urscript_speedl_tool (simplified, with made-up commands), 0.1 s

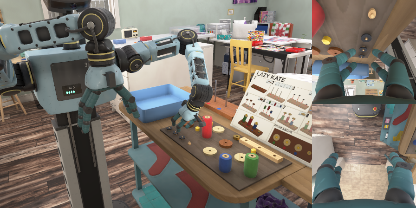R -128 254 556, 0 100 0, 85 0 53, 112, tips 19 -66 131, 19 66 131, -19 66 131, -19 -66 131. L 89 514 1010, -33 83 44, -79 1 -61, 35, tips 18 26 131, 19 -26 131, -19 -25 131, -19 26 131. Base. Camera 1408, -2 37 93, 100 5 0

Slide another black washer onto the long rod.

right: speedl(in_tool([0.000, 0.000, 0.000, 0.00, 0.00, 0.00]), a=5)
right: rq_move(0)
right: set_thumb([0.000, 0.000, 0.000])
right: set_index([0.000, 0.000, 0.000])
right: set_middle([0.000, 0.000, 0.000])
right: set_ring([0.000, 0.000, 0.000])
left: speedl(in_tool([0.005, 0.006, 0.005, -0.05, 0.05, -0.06]), a=5)
left: rq_move(174)
left: set_thumb([0.000, 0.000, 0.000])
left: set_index([0.000, 0.000, 0.000])
left: set_middle([0.000, 0.000, 0.000])
left: set_ring([0.000, 0.000, 0.000])
set_base([0.000, 0.000, 0.00])
